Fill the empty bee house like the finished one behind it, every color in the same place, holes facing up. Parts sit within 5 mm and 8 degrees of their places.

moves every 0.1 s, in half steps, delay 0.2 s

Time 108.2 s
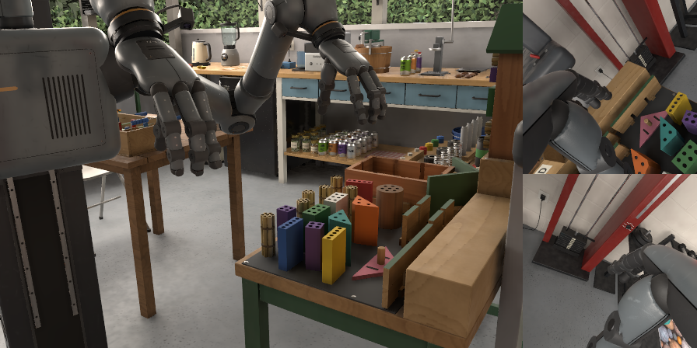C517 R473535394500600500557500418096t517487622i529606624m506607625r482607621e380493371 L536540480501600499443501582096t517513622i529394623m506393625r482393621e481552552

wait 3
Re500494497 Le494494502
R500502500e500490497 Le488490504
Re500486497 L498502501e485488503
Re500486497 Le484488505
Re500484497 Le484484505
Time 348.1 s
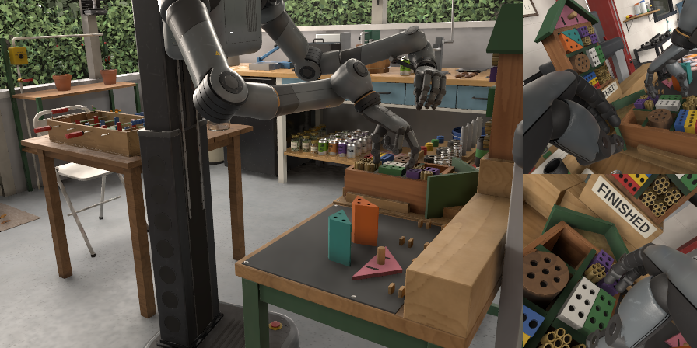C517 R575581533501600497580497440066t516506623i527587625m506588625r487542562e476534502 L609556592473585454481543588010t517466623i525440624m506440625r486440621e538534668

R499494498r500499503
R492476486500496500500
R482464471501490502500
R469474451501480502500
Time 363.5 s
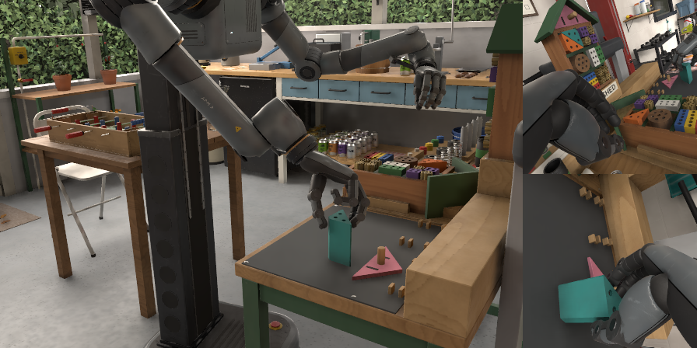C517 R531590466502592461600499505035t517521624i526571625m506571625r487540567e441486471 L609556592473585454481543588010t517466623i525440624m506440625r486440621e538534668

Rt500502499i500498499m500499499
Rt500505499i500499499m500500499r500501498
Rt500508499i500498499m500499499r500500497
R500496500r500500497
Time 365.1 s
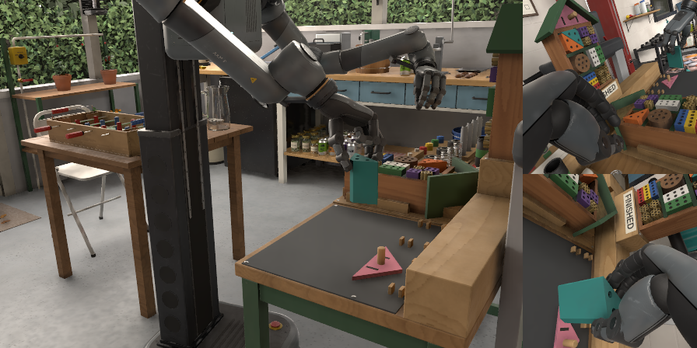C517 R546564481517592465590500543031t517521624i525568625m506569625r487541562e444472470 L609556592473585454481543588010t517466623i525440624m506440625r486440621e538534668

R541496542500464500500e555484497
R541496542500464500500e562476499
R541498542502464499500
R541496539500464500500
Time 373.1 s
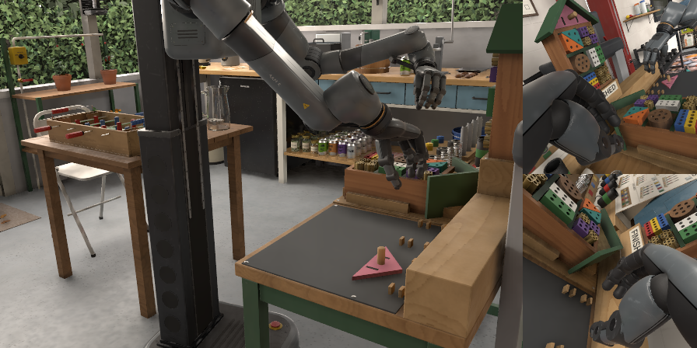C517 R567575483526596489581485556042t517517624i526576625m506576625r487540567e465480470 L609556592473584454481543588010t517466623i525440624m506440625r486440621e538534668

R471500454510532507500
R472500451510532507500
R471500450509534508500
R468500446509534508500
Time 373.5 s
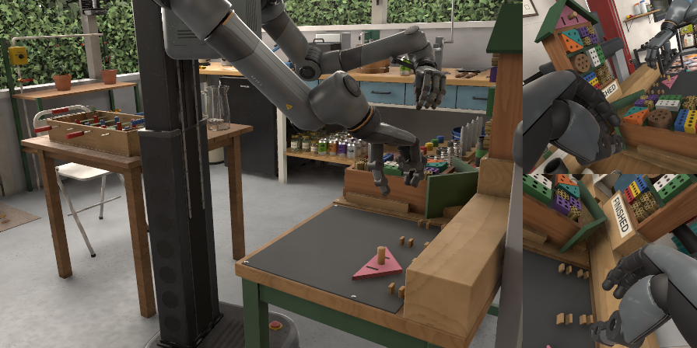C517 R560575473517598491593487533042t517517624i526576625m506576625r487540567e459479470 L609556592473585454481543588010t517466623i525440624m506440625r486440621e538534668

R467500445509532508500
R465506442508532511500
R466518443508532511500
R478548459510530510500
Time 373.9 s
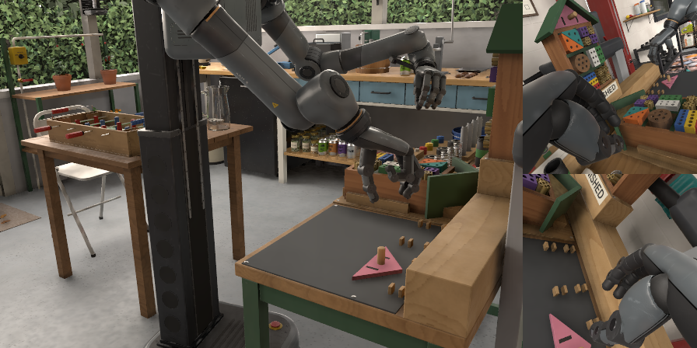C517 R552576461508600494599492508042t517517624i526576625m506576625r487540567e455476469 L609556592473585454481543588010t517466623i525440624m506440625r486440621e538534668

R487578479510528510500
R497578492505518506500
R502562499
R500534500
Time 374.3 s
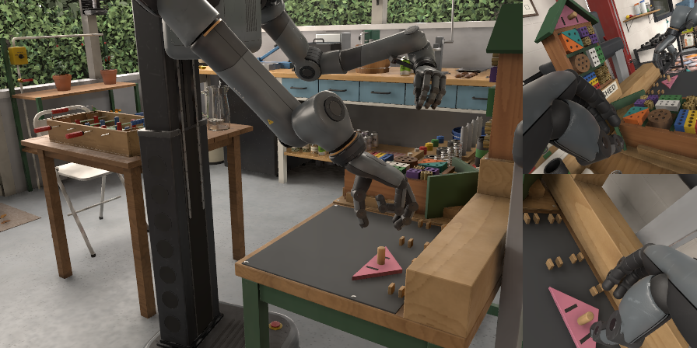C517 R549589455501600500599499488042t517517624i526576625m506576625r487540567e457485470 L609556592473585454481543588010t517466623i525440624m506440625r486440621e538534668

R498510501500500500500
hold
hold
R500514500t500503500i500496500m500497500
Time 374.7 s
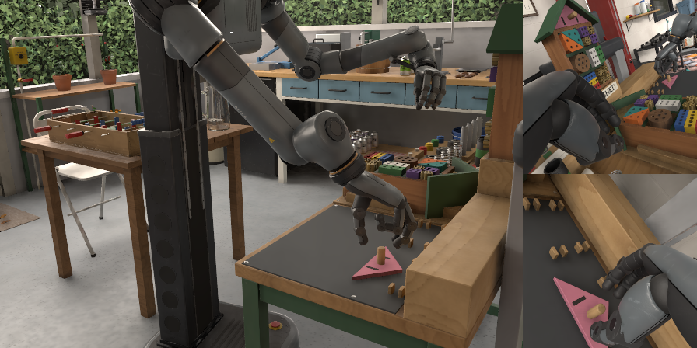C517 R549594455501600500599499488042t517517624i526576625m506576625r487540567e457489471 L609556592473585454481543588010t517466623i525440624m506440625r486440621e538534668

R500526500t500509500i499491500m500491500
R501530502t500512500i499488500m500488500
R501524502t500505499i500497499m500498499r500500499
R500514500i500497500m500498500r500499500
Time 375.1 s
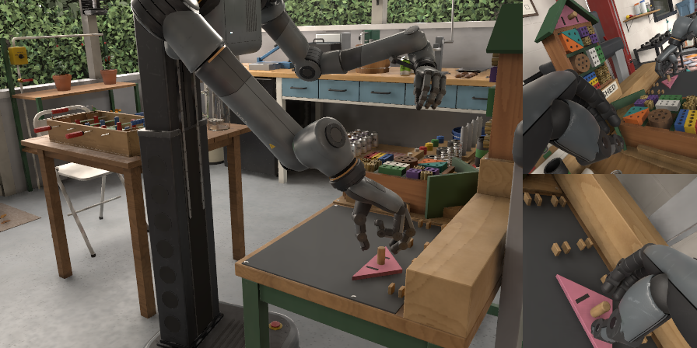C517 R549599455500600500599500488023t517527624i525566625m506566625r487540567e458493471 L609556592473585454481543588010t517466623i525440624m506440625r486440621e538534668

Rt500499500m500499500r500499500
Rt500504499i500496499m500496499r500500499
Rt500501500i500497500m500498500r500501500
Rt500504500i500496500m500495500
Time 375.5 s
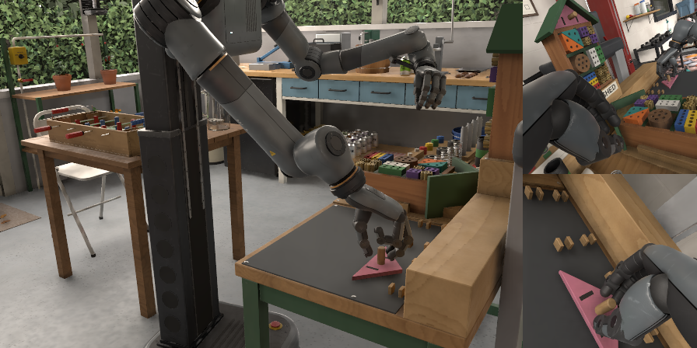C517 R549600455501600500599499488022t517527623i525565625m506565624r487540566e458495472 L609556592473585454481543588010t517466623i525440624m506440625r486440621e538534668

Ri500496500r500500501
Rt500504500i499494500m500495500
Rt500504500i500495500m500495500
Rt500504500i499495500m500495500
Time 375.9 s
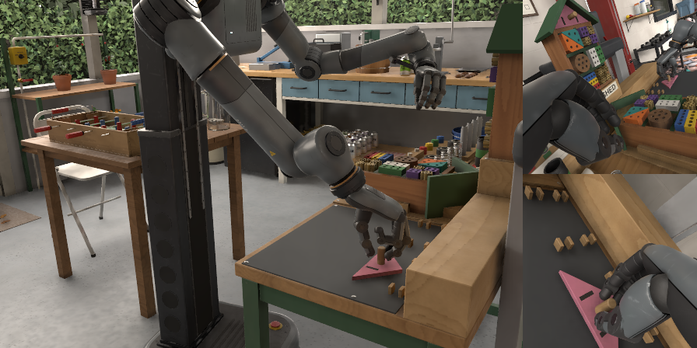C517 R549600455501600500599499488011t517531623i525559625m506559625r487540567e458495472 L609556592473585454481543588010t517466623i525440624m506440625r486440621e538534668

Rt500504500i499494500m500495500
Rt500501500i500498500m500499500
Rt500504499i500498499m500499499r500500498
Ri500499499r500500497
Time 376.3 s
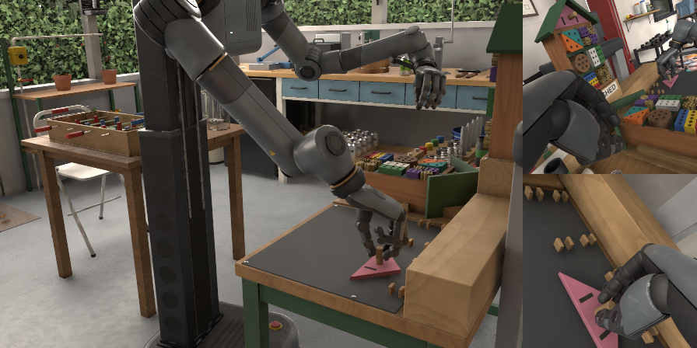C517 R549600455501600500599499488007t517533624i524556625m506557625r487540566e458495472 L609556592473585454481543588010t517466623i525440624m506440625r486440621e538534668

Ri500499499r500500497
R500496500r500500497
R500478500
R500456500
R501428502
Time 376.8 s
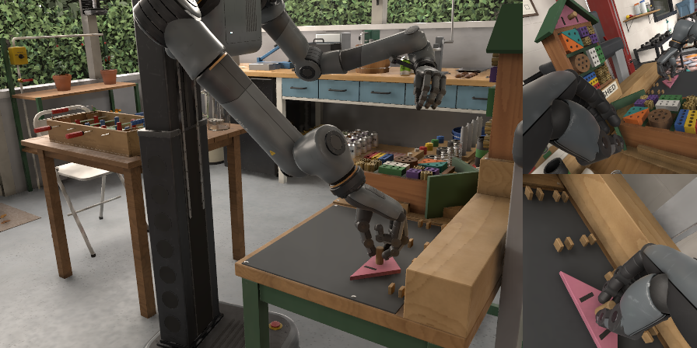C517 R549597455501600500599499488007t517533624i524556625m506557625r487540562e458493471 L609556592473585454481543588010t517466623i525440624m506440625r486440621e538534668

R502408503
R513406515
R528420534t501503499m500498499r500501499 L500500500
R547448557
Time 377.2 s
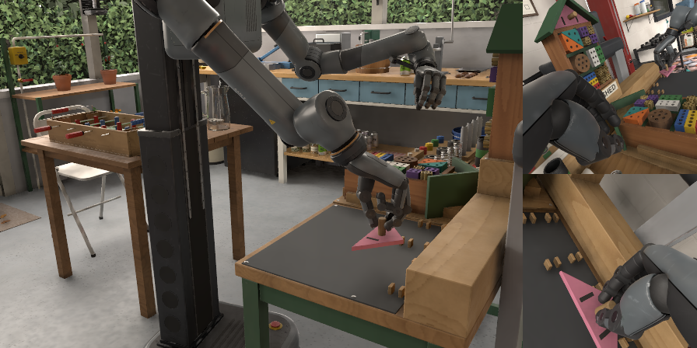C517 R551578457501600500599499488007t517533624i524556625m506557625r487540562e456479469 L609556592473585454481543588010t517466623i525440624m506440625r486440621e538534668

R562474571
R570488578 L501500502
R571492580
R568494579e558524507 L500500500
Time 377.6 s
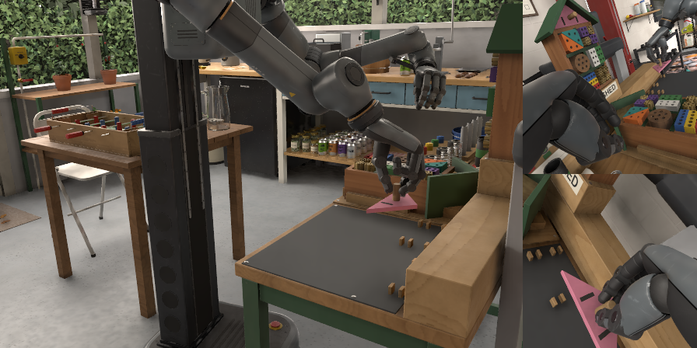C517 R562573470501600500599499488007t517533623i524556625m506557625r487541561e461479470 L609556592473585454481543588010t517466623i525440624m506440625r486440621e538534668

R565494579e563522511
R567494578
R567496578
R567496578
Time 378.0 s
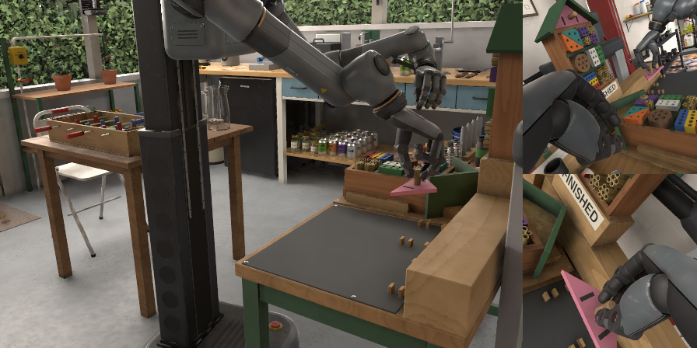C517 R579572490501600500599499488007t517533623i524556625m506557625r487541561e474484472 L609556592474585454481543588010t517466623i525440624m506440625r486440621e538534668

R567494578
R568494579e569514534
R566496580
R568494579
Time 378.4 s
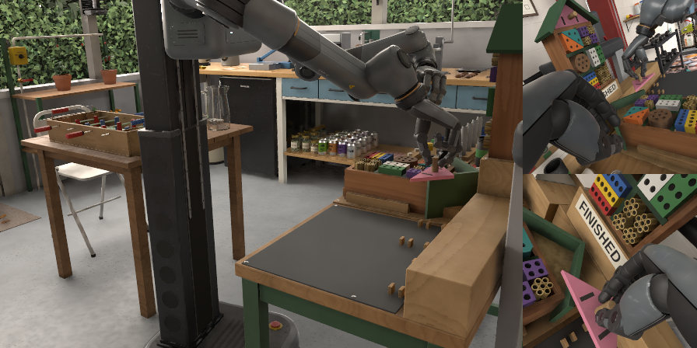C517 R594571507501600500599499488007t517533623i524556625m506557625r487541561e488489479 L609556592474585454481543588010t517466623i525440624m506440625r486440621e538534668

R564496574
R551504559
R534514542
R517510520
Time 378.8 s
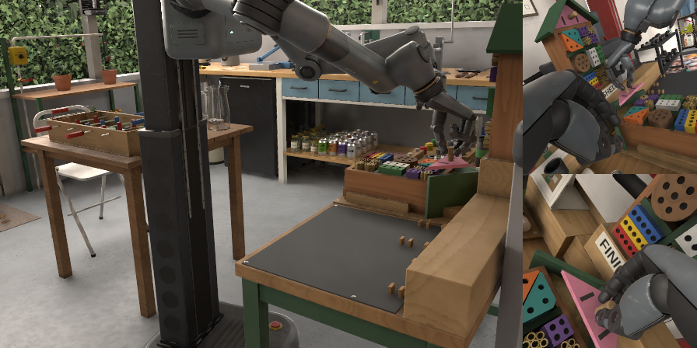C517 R606571522500600500599500488007t517533623i524556625m506557625r487541561e502493489 L609556592473585454481543588010t517466623i525440624m506440625r486440621e538534668

hold
hold
R498500501
Rt499503499
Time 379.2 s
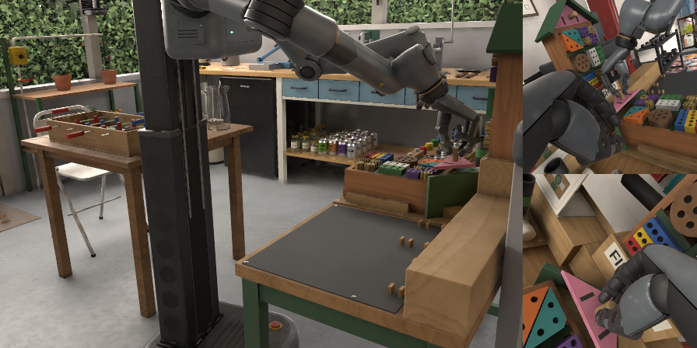C517 R607572523501600500599499488007t517533623i524556625m506557625r487541561e504495491 L609556592473585454481543588010t517466623i525440624m506440625r486440621e538534668

R502506503497494500500
R504510502497488500500
R503514500497490500500
R500514500
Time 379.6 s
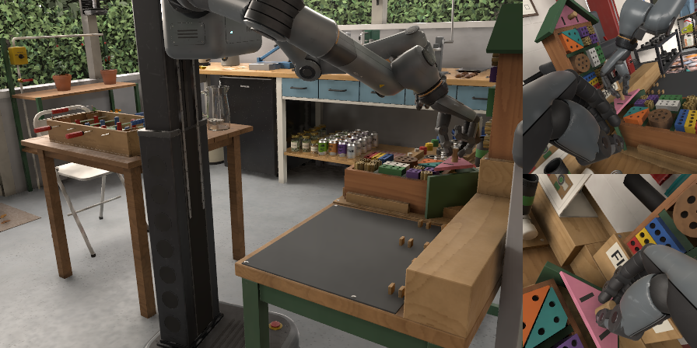C517 R608574524501600499600499492007t516533623i524556625m506557625r487541561e505495492 L609556592473585454481543588010t517466623i525440624m506440625r486440621e538534668

R502516499 L498500501
R503516498e505504506
R503516498
R504514499
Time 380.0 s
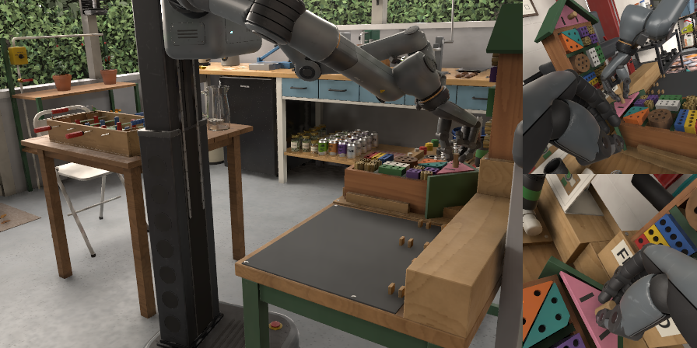C517 R608577524501600498600499494007t516533623i524556625m506557625r487541561e505496493 L609556592473585454481543588010t517466623i525440624m506440625r486440621e538534668

R502514499
R499512498
R499508498 L499500498
R497506500
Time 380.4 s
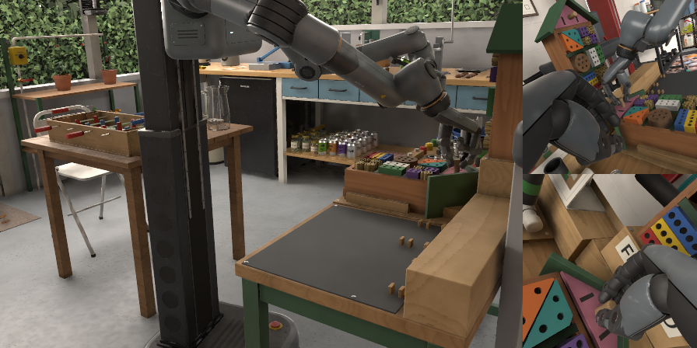C517 R609580523501600498600499494007t516533623i524556625m506557625r487541561e506498494 L609556592473585454481543588010t517466623i525440624m506440625r486440621e538534668

hold
hold
hold
R500502500502500499500 L500498500
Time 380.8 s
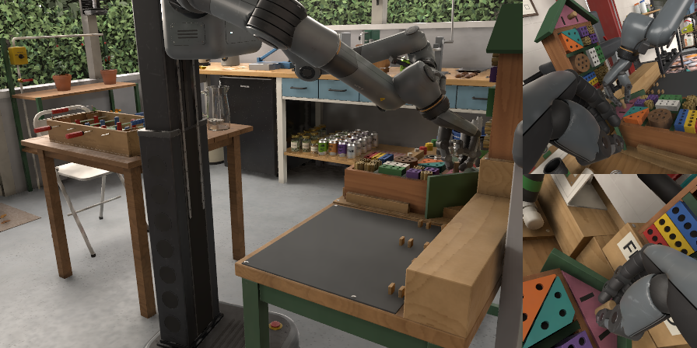C517 R609581523501600498600499494007t516533623i524556625m506557625r487541561e506499495 L609556592473585454481543588010t517466623i525440624m506440625r486440621e538534668

R500504500503500498500
hold
hold
hold
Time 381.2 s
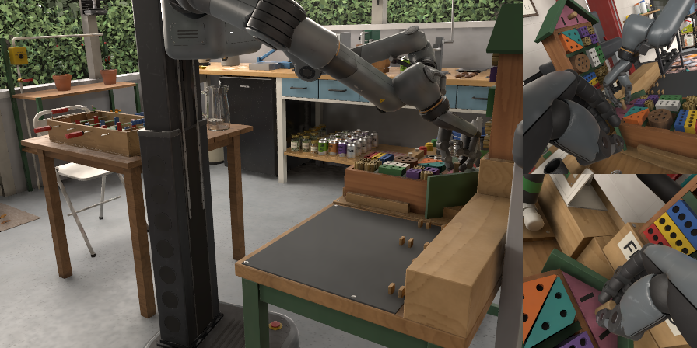C517 R609581523502600500600498494007t516533623i524556625m506557625r487541561e505499494 L609556592473585454481543588010t517466623i525440624m506440625r486440621e538534668

Rt500501500i500499500m500499500
Rt500501500i500499500m500499500
Rt500499500i500501500m500501500
Rt500498500i500502500m500502500
Rt500498500i500503500m500503500
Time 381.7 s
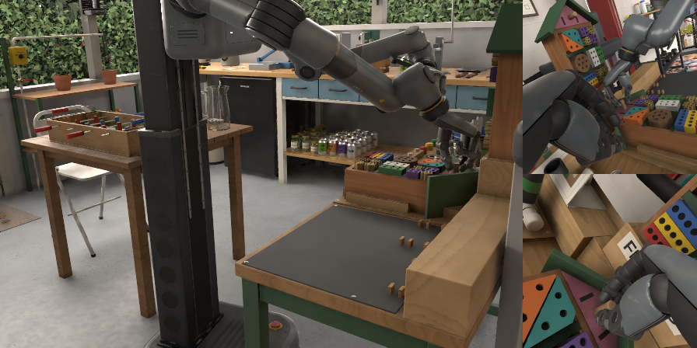C517 R609581523502600500600498494008t517532623i524556625m506557625r487541561e505499494 L609556592473585454481543588010t517466623i525440624m506440625r486440621e538534668

Rt500497500i500503500m500503500
Rt500498500i501505500m500504500r500500501
Rt501500500r500499503
Rt500501500r500499504
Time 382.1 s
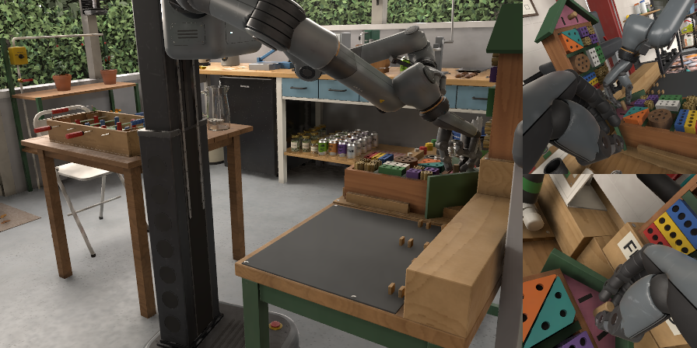C517 R609581523502600500600498494016t516529623i525561625m506562625r487541562e505499494 L609556592473585454481543588010t517466623i525440624m506440625r486440621e538534668

Rt500501500
Rr500500502
R500498500
R500488500r500500501
R500474500
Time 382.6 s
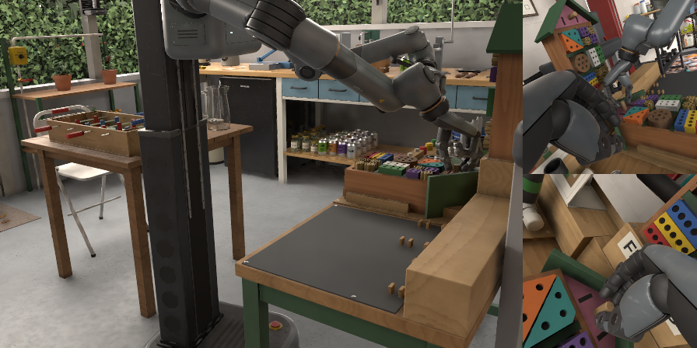C517 R609581523502600500600498494016t517530623i525563625m506563625r487540566e505499494 L609556592473585454481543588010t517466623i525440624m506440625r486440621e538534668

R500466500
R500464500
R500474500
R500488500
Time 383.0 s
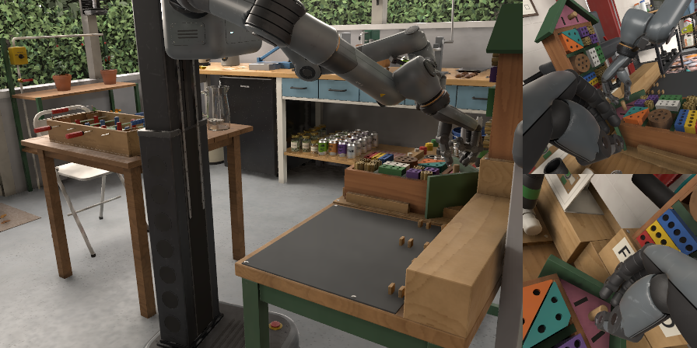C517 R609576523502600500600498494016t517530623i525563625m506563625r487540566e505496492 L609556592473585454481543588010t517466623i525440624m506440625r486440621e538534668

hold
hold
hold
R476502498499502498500t500505500i499494499m500494499
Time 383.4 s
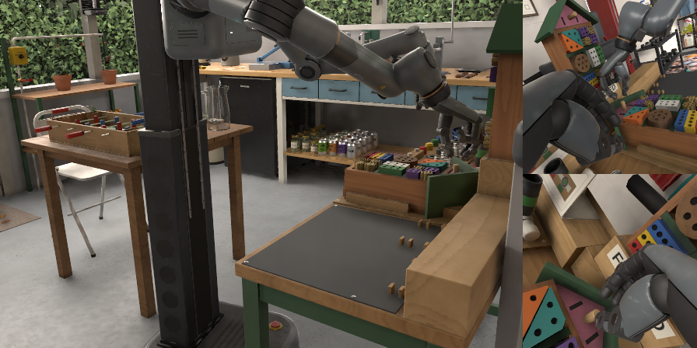C517 R609573523502600500600498494016t517530623i525563625m506563625r487540566e505495492 L609556592473585454481543588010t517466623i525440624m506440625r486440621e538534668

R452502495500504497500e465500469
R440502492499504496500i499494500m500495500e453500463
R436502490499506496500t500504500i500496500m500496500e448502463
R440512492499506496500t500504500i500496500m500495500
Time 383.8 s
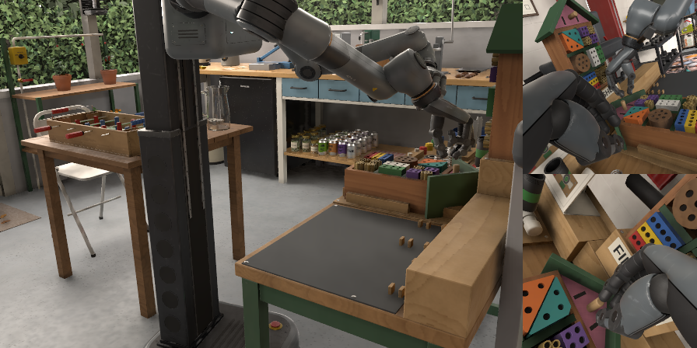C517 R599574522505600499599495491005t517535623i524557625m506557625r487540566e498495486 L609556592473584454481543588010t517466623i525440624m506440625r486440621e538534668

R451522494499504496500t500504500i500495500m500495500
R472526498500502497500t500504500
R490524500t500502500i500499500m500499500
R498516504t500504499i500498499m500498499r500500499
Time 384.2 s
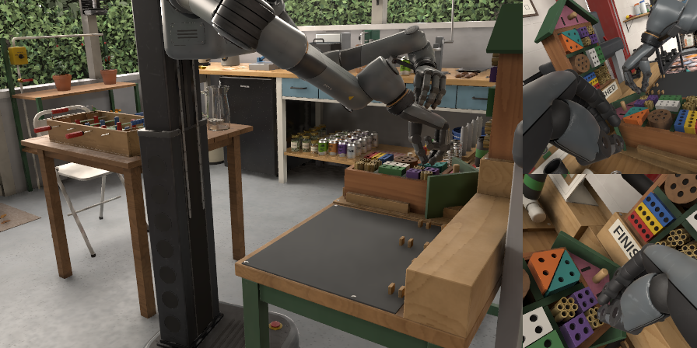C517 R590578521508600498599492488000t517539624i524552625m506552625r487540566e489499482 L609556592473585454481543588010t517466623i525440624m506440625r486440621e538534668

R500506503500500500500t501504499i500497499m500498499r500500497
R500500500m500498499
Rr500500497
Rr500501498
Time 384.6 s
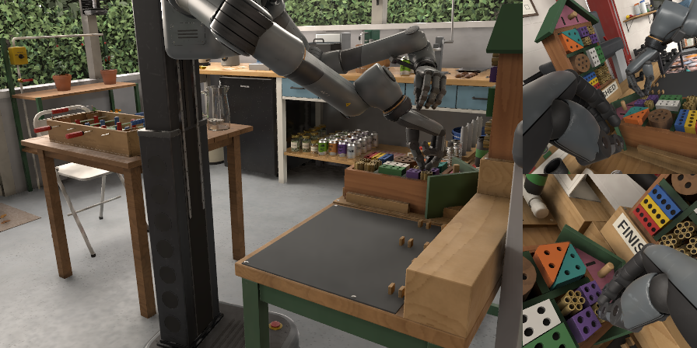C517 R590580521508600499599492488000t517540624i524552625m506551624r487540563e489500482 L609556592473585454481543588010t517466623i525440624m506440625r486440621e538534668

R499500498r500501498
Rt500503499i500498499r500500499
Rt500500499i500501499m500502500r500500502
Rt500497500i500505501m500505501r500499504
Rt500496500i500505500m500506500r500499505
Rm500504500
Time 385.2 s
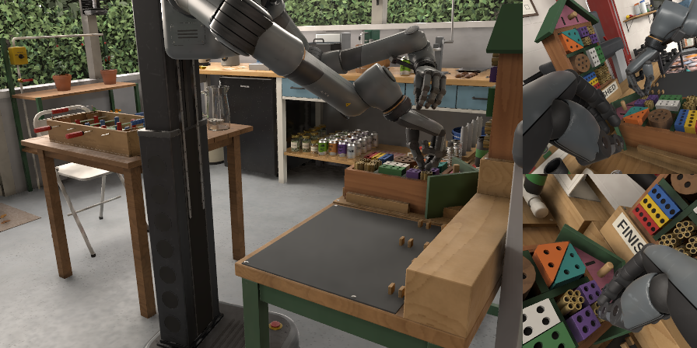C517 R590580521508600499599492488000t517540623i524554625m506553624r487541564e489500482 L609556592473585454481543588010t517466623i525440624m506440625r486440621e538534668

Rm500502500
hold
hold
R502502496504500505500
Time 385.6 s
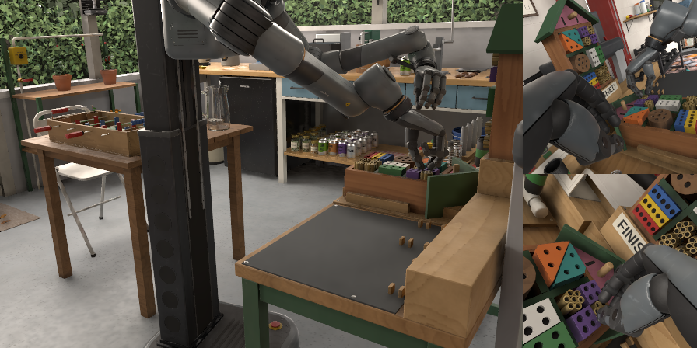C517 R590580521508600499599492488004t517536623i524557624m506557624r487540567e489500482 L609556592473585454481543588010t517466623i525440624m506440625r486440621e538534668

R504506495506500508500
R502506496505500506500
R500506500
R500504500
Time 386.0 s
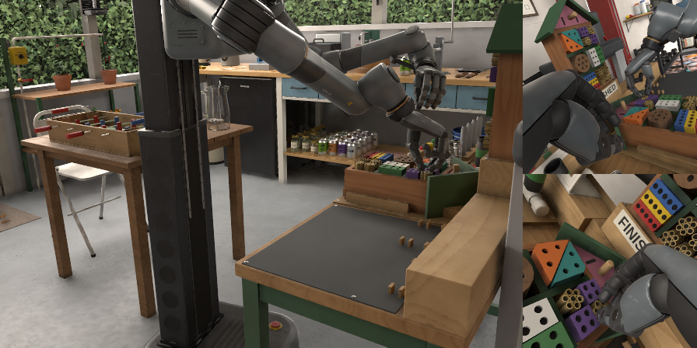C517 R590581520504600501599497488004t517536623i524557624m506557624r487540567e491499483 L609556592473585454481543588010t517466623i525440624m506440625r486440621e538534668

R500506500
hold
R500506500500502500500
R500506500500510500500t501500501
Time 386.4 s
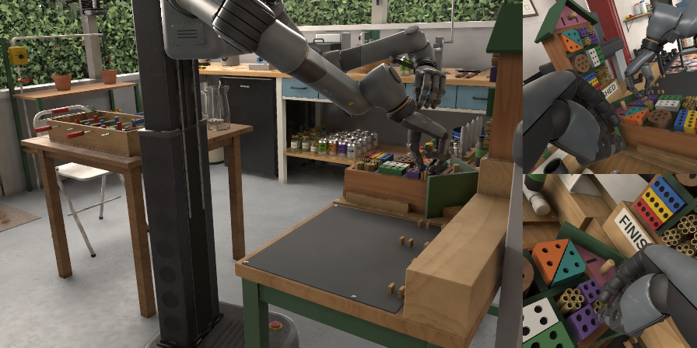C517 R590581520504600502599497488004t516537623i524557624m506557624r487540567e491499483 L609556592474585454481543588010t517466623i525440624m506440625r486440621e538534668

R500506503500518500500
R500506503500526500500
R500508503500530500500
R500508503500528500500t501498500e508514511
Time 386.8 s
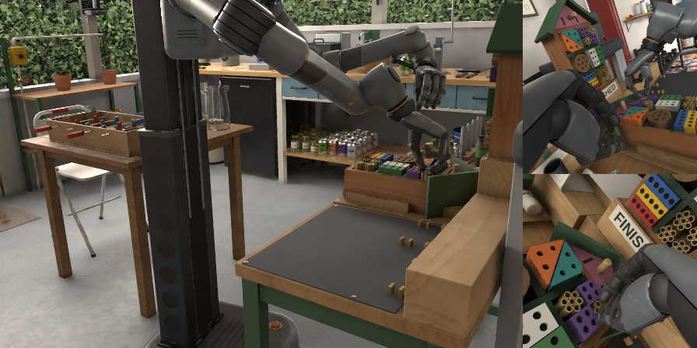C517 R591581521504600501596497473003t517538624i524557624m506557624r487540567e491501484 L609556592474585454481543588010t517466623i525440624m506440625r486440621e538534668

R501506502500522500500
R501506502500514500500
hold
R497502500t500498501
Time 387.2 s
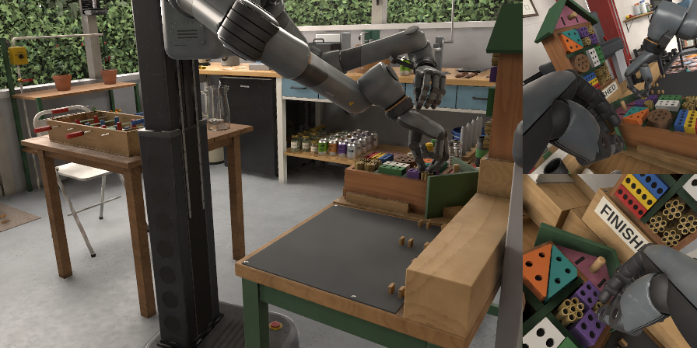C517 R591581521504600501592497460004t517537623i524557624m506557624r487540567e493503486 L609556592473585454481543588010t517466623i525440624m506440625r486440621e538534668

R497494500
R499476498
R500458500
R498468501t500501499
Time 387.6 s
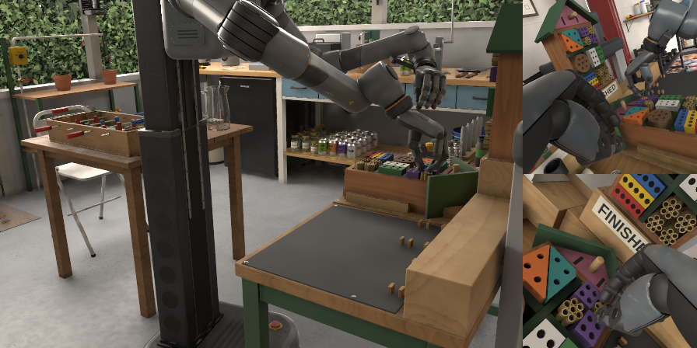C517 R591577521504600501592497460005t517535624i524557624m506557624r487540567e492502485 L609556592473585454481543588010t517466623i525440624m506440625r486440621e538534668

R498488501
hold
hold
hold
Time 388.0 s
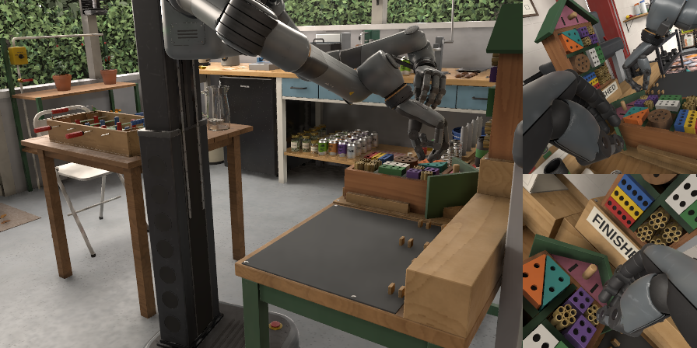C517 R590574521504600501592497460004t517536623i524557624m506557624r487540567e492501484 L609556592473585454481543588010t517466623i525440624m506440625r486440621e538534668

hold
Rt504502500i500505501m500501501
Rt526511497i502525503m500515505r500500506
Rt544528485i506556493m500547505r500509532
Rt543542470i507571476m500576489r497550551
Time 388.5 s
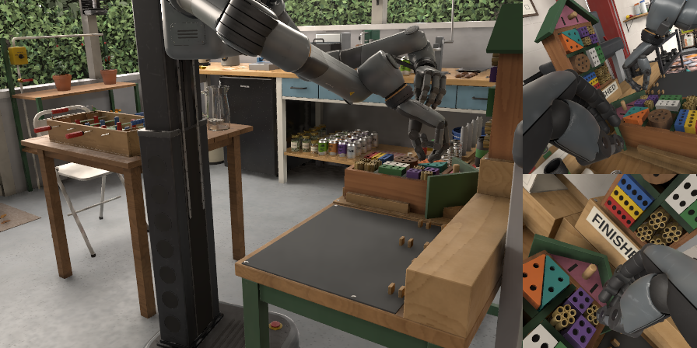C517 R590574521504600501592497460006t521537623i525561625m506558625r487540567e492501484 L609556592473585454481543588010t517466623i525440624m506440625r486440621e538534668

Rt520549460i506556471m500571476r492592530
Rt496540466i503528479r492588498
Rt489523481i501510490
Rt493507495i500499501m500503498
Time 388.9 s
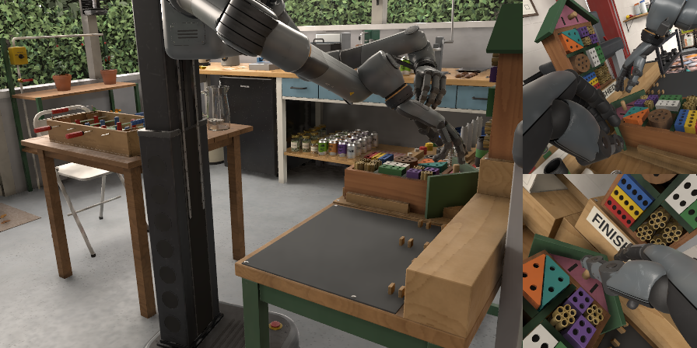C517 R591575521504600501592497460036t571586587i533637603m506640614r482610619e492501484 L609556592473585454481543588010t517466623i525440624m506440625r486440621e538534668

Rt498494505i497478519m500483511r501495503
Rt494480511i494445530m500430515r504458517
Rt483466511i492424522m500404482r508416500
Rt471457502i493431506m500425455r507417463
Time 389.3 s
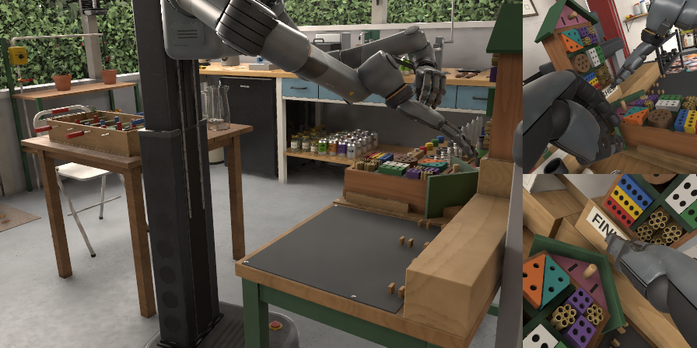C517 R590575521504600501592497460008t559593582i530617618m506619623r480624612e492501484 L609556592473585454481543588010t517466623i525440624m506440625r486440621e538534668

Rt472464495m500469457r503451449
Rt481478493m500494480
Ri500498499m500499494r500498488
Rt492496495i501507502r500499496
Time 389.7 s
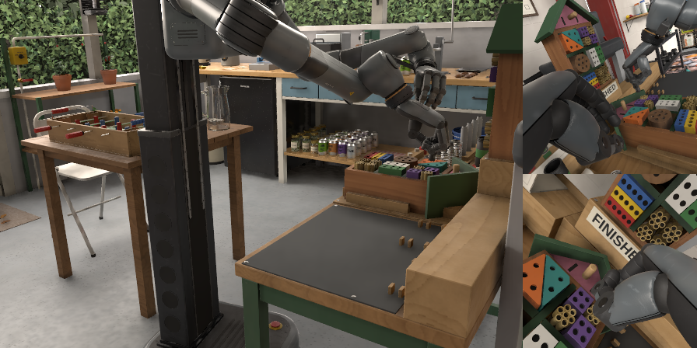C517 R590574521504600501592497460000t535549587i523541621m506544577r487541570e492501484 L609556592473585454481543588010t517466623i525440624m506440625r486440621e538534668

R503504490t492497495m500500499
R505510474500498503500t493496496i501512505m500500499
R507516462498498504500
R507516462498498504500t493495496i501513505
